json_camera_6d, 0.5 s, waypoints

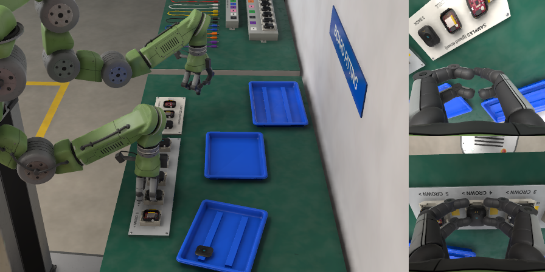R -161 167 1651, -6 83 56, 3 -55 83, 22, tips 18 -19 131, 18 19 131, -18 18 128, -18 -18 128. L -22 -157 2012, 1 83 55, 51 -48 71, 0, tips 0 0 147, 18 -11 108, -18 -11 108, -18 12 108. Base. Camera 1883, 0 -83 -55
{"right": {"position": [-0.161, 0.167, 1.651], "rotation": [-0.998, -0.063, -0.007, 0.029, -0.554, 0.832], "gripper": 0.022, "thumb": [0.018, -0.019, 0.131], "index": [0.018, 0.019, 0.131], "middle": [-0.018, 0.018, 0.128], "ring": [-0.018, -0.018, 0.128]}, "left": {"position": [-0.022, -0.157, 2.012], "rotation": [-0.859, -0.279, 0.428, 0.511, -0.479, 0.714], "gripper": 0.000, "thumb": [0.000, 0.000, 0.147], "index": [0.018, -0.011, 0.108], "middle": [-0.018, -0.011, 0.108], "ring": [-0.018, 0.012, 0.108]}, "base": [0.000, 0.000, 0.000]}

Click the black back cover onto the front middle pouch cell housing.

{"right": {"position": [-0.162, 0.160, 1.644], "rotation": [-0.997, -0.077, -0.032, 0.016, -0.553, 0.833], "gripper": 0.053, "thumb": [0.018, -0.036, 0.136], "index": [0.018, 0.037, 0.137], "middle": [-0.018, 0.047, 0.140], "ring": [-0.018, -0.046, 0.140]}, "left": {"position": [-0.020, -0.156, 2.012], "rotation": [-0.859, -0.281, 0.428, 0.511, -0.479, 0.714], "gripper": 0.000, "thumb": [0.000, 0.000, 0.147], "index": [0.018, -0.011, 0.108], "middle": [-0.018, -0.011, 0.108], "ring": [-0.018, 0.012, 0.108]}, "base": [0.000, 0.000, 0.000]}
